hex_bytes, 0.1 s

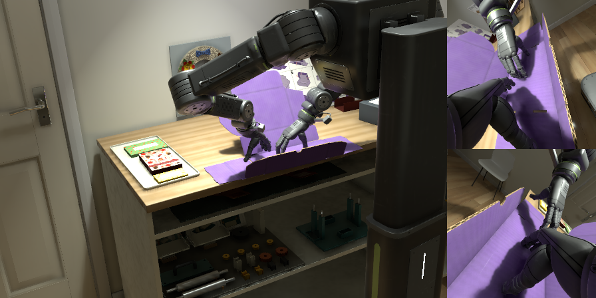R 189 744 1641, -1 100 0, -95 -1 -30, 76, tips 14 -4 104, 17 84 105, 3 85 105, -11 84 102, -24 83 88. L 62 719 1572, -8 99 -11, -56 -13 -82, 81, tips 13 31 89, 18 -110 90, 4 -111 91, -9 -113 86, -26 -105 70. Base. Camera 1597, -3 40 92, 100 7 0

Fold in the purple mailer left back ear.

8018058008008008001008008008008008008008057F38008008008008008008008048F381A80B7F0899000800800800800800800800800800800800800800800800800800800
